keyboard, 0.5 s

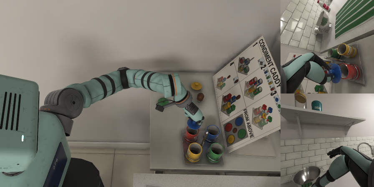R 70 527 -27, 74 51 44, 65 -37 -67, 81, tips 13 -10 103, 18 89 104, 3 89 105. L 192 749 473, 22 95 24, -74 -1 68, 2, tips 13 -28 104, 14 -50 105, 6 -37 56. Base. Camera 874, -1 77 63, 100 2 0

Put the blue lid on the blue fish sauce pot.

L> d73 f17 s10 x2 middle 0 -1 -1
